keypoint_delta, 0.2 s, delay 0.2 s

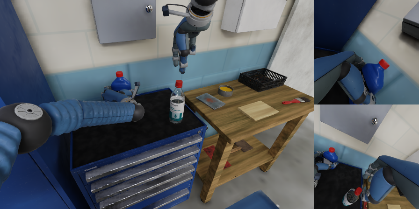R 108 273 698, 0 100 0, -6 0 100, 52, tips 26 36 198, 42 114 200, 12 114 200, -18 64 106. L -217 497 841, 8 30 95, 100 1 -8, 108, tips 27 -7 198, 42 -141 200, 10 -141 200, -19 -69 90. Camera 1563, 0 58 81, 100 0 0

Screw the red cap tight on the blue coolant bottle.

R500500500t500500500i500500500m500500500r500500500 L500501499487500502512501500t500500500i500500500r500500500
